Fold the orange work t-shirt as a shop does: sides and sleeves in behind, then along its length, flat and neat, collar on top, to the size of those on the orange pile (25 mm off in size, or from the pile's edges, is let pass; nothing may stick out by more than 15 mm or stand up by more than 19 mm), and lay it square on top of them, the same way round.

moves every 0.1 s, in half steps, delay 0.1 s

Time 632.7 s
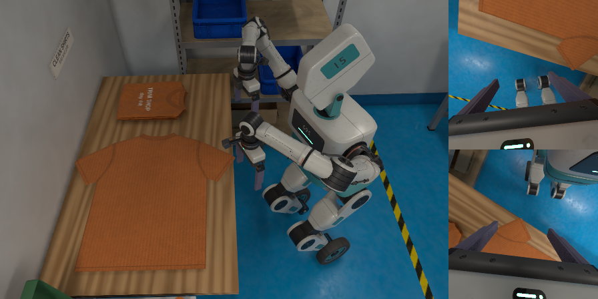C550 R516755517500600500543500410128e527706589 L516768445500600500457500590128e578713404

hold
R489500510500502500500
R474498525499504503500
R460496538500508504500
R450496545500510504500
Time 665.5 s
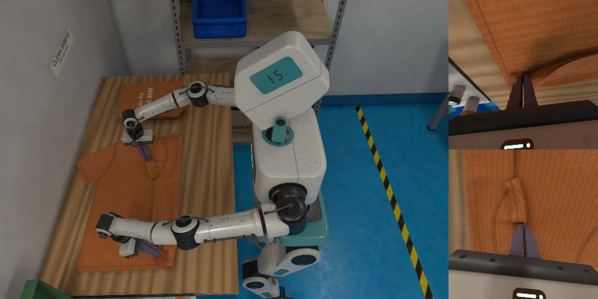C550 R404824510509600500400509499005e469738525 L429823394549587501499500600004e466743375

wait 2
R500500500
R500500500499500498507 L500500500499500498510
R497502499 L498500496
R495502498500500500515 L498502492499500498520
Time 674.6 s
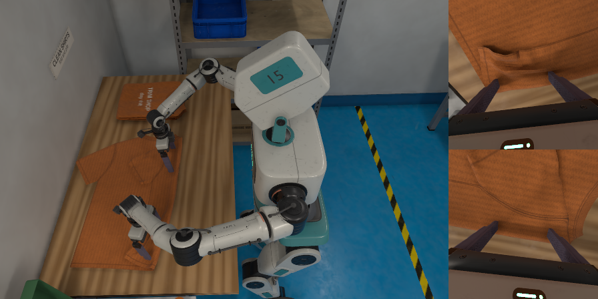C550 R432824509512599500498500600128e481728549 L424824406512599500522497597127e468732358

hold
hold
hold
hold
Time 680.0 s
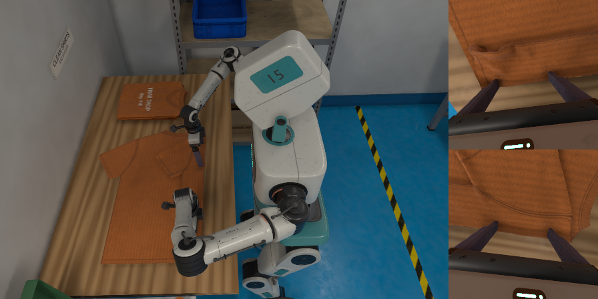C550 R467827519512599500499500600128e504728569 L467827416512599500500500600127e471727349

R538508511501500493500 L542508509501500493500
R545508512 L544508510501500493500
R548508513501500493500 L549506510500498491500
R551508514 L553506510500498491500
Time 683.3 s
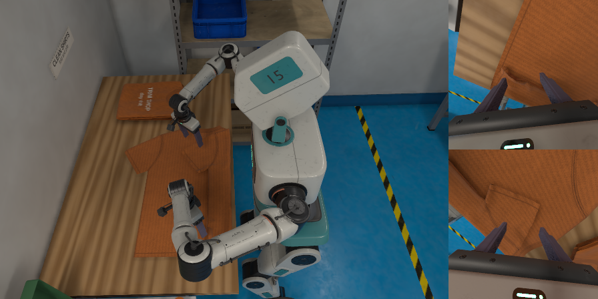C550 R455808524513598513424501564075e501723566 L465808413513599503438506579075e476719343

R423492496501470502492 L443492478496476506492
R427492494501470502500 L444494480496478506500
R429494493502470504494 L447496481497478503494
R433498494502470504500 L450498483497478503500
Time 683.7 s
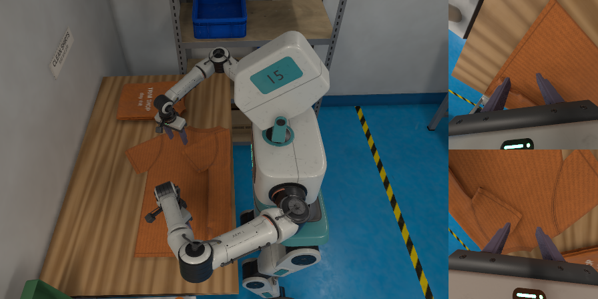C550 R436806523508598517409500542060e488722556 L451806408510600502424506564060e476718342

R438500494501470502496 L453498484495478504495
R441500497503472501500e471494465 L456500485497478503500
R444500497505472502496 L458502486499480503495
R445502495508472503500 L459506488499480503500
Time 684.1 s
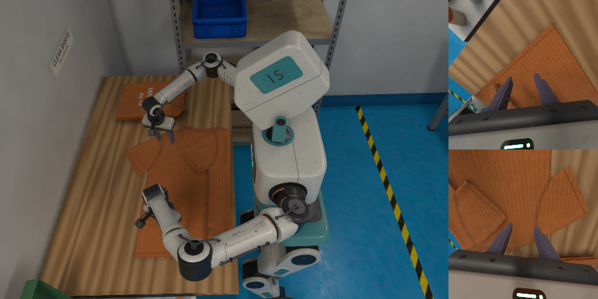C550 R425806522505598520403500524052e483722551 L442806405507600501415506552050e476718343

R447506496508472503496 L459508488499480503496
R447508496508472503500 L459508488499480503500
R447510496508474503496 L460510490500482504496
R447512496508474503500 L462512489500482504500e495502509
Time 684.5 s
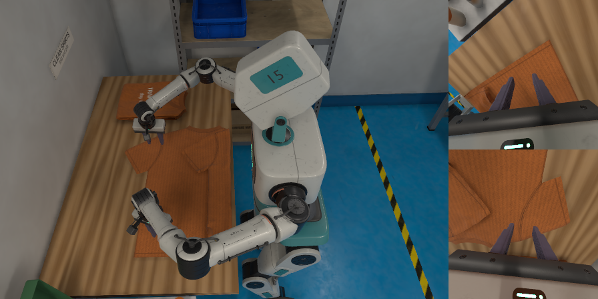C550 R413807521498597526400498502044e477723542 L433808403506600502408505538042e474720345

R449514495510472502497 L462514489499480503497
R449514495508472503500 L463516491499480503500
R451516494508474503497 L463518491499480503497
R451518494508474503500 L463518491499480503500
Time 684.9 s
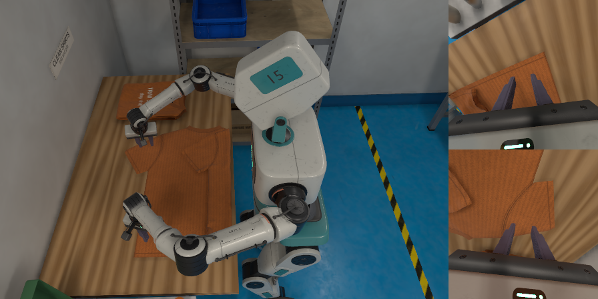C550 R401811521491595531402497481038e472726534 L424811400503600502403503524036e473722347

R451520494508472503500 L464520490499482503500
R454522495508472503500 L465524492499482503500
R455524494508472503496 L464524490500480504496
R455524492509472500500 L465526492499480503500
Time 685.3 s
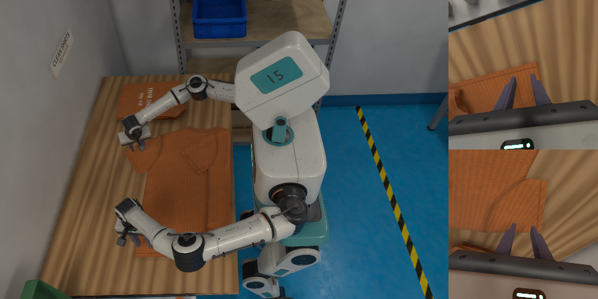C550 R391815519483593534408498460034e468731526 L416816399502600502400502509032e471725351

R459524493507476501500 L468524493499482503500
R474514497503486503500 L481516498499490503500
R491504500
R500498500501498502500
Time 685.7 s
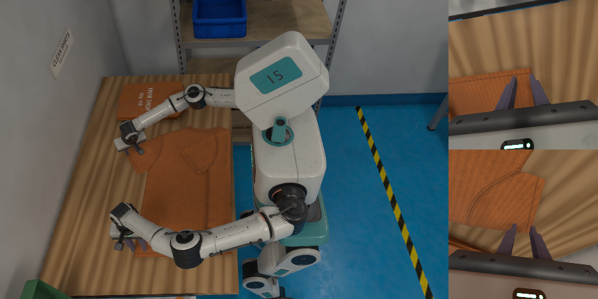C550 R383819518478591535415500448034e467736518 L411820397500600501400500498032e469729355

hold
R500500500 L499500498
R498502501
R496508502 L499506498
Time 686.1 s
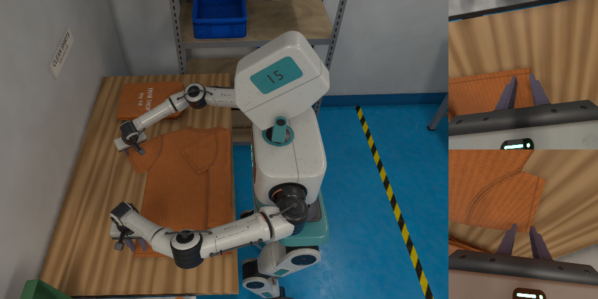C550 R384819518477591535415499447034e467736519 L411820397500600501400500499032e469729355

R495514503499502498500 L499514498
R492520506 L498522496
R491522509499500498500 L498524496497500499500
R492520506 L498520496
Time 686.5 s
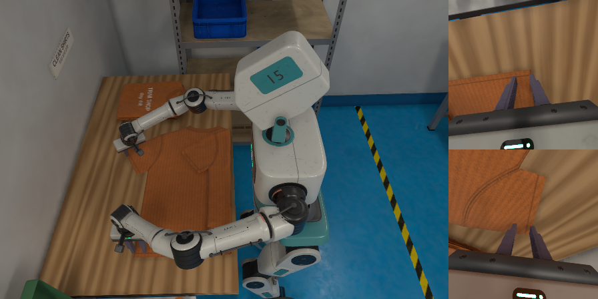C550 R382823520479591535415500448034e466739515 L411824396500600501400500499032e469731355

R494516505 L498516496
R496508502 L499510498
hold
hold
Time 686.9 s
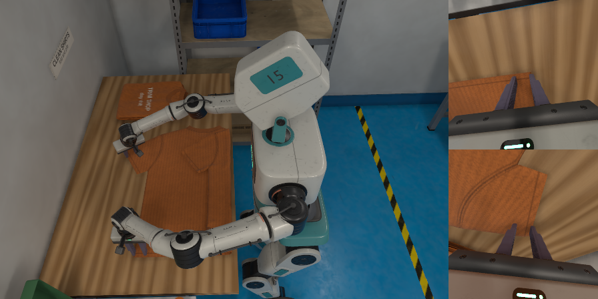C550 R381826520479591535415500448034e466742511 L410826396500600500400500499032e469733357

hold
R498502501
R500504500 L499502498
R500506500 L500504500
R500506500 L500504500
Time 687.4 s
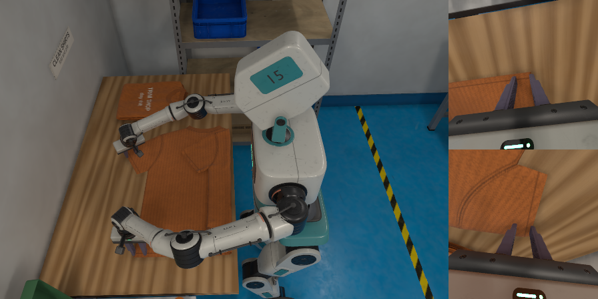C550 R381826521479591535415500448034e466743511 L410827396500600500400500499032e469733357

R500508500 L500504500
R500510500 L500504500
R502510499499500498494 L500504500500500500493
R504510500 L503504501
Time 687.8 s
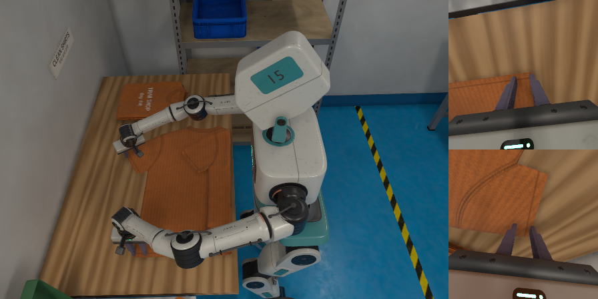C550 R381826521479591535415500448034e466744510 L410827396500600500400500499032e469733357

R505512502499500498490 L504504500500500500490
R506510504 L504506500
R508510503499500498490 L504506498500500500494
R508512503500500500494 L504506500
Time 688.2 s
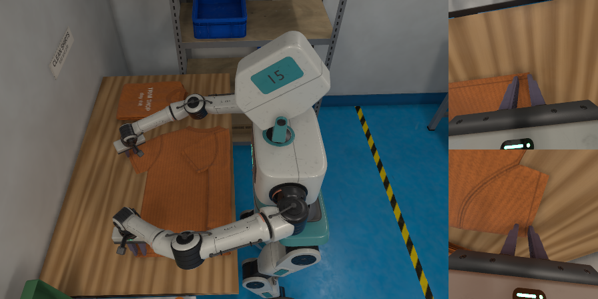C550 R381826521479591534415500448024e466743511 L411827396500600500400500499017e469733356

R509510505499500498490 L504506500500500500496
R509510505 L506506499
R509510505501500497490 L506506499499500498496
R509510505
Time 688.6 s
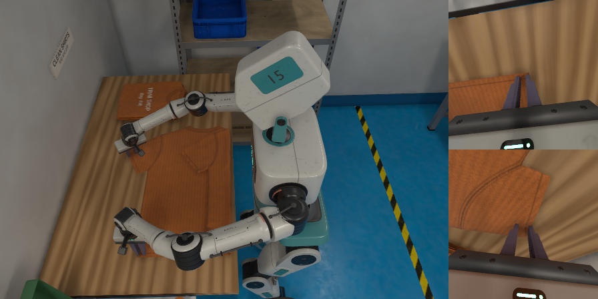C550 R382826521478591534415499448019e466742514 L412827396499600500400499499010e469733355

R506510504499500498493 L504508500500500500497
R509510505 L507506501
R509512505 L507506501
R507510506 L506506499
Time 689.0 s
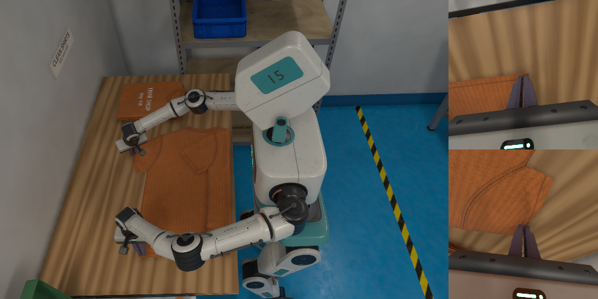C550 R383826522478591534415499447005e467741517 L413827396499600500400499499004e469732355

R507510506 L504508500
hold
L502506499
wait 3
R505502502 L504504500499500498500
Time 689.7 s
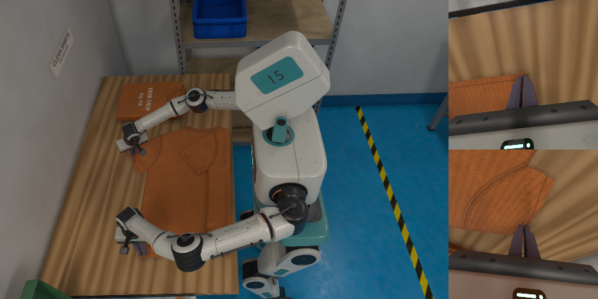C550 R384826522478591534415499448005e467741518 L413827396499600500400499499004e470732354

R508490503503500497500 L504500500
R510474502504502498495 L504494500501500497500
R510460502500502500500 L504486500501500497495
R516450501499504498500 L506480499
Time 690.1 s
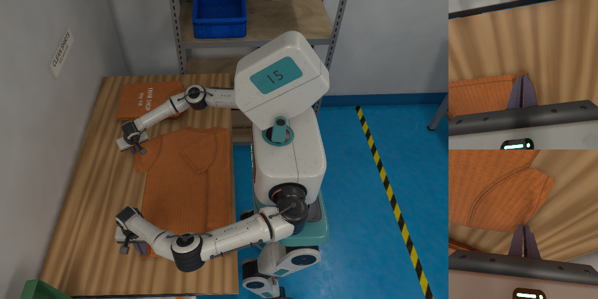C550 R385822522479591535415501448005e467738520 L414826396501600500400501499004e470732354

R522442501497506497500 L510478502
R529438500497508497500 L512478501
R537436503497510497500 L513476500
R545438501497514497500 L517478499
